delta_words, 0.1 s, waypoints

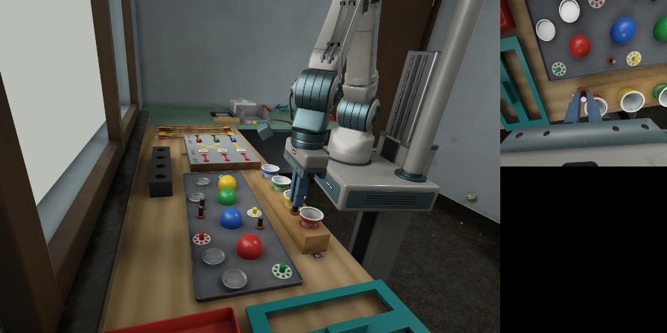R 123 272 492, -1 100 0, -20 0 98, 11. Camera 408, 3 39 92, 100 -8 0

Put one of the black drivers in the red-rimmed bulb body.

R right 44 down 5 away 33 cw 1 tipright 1 close 3
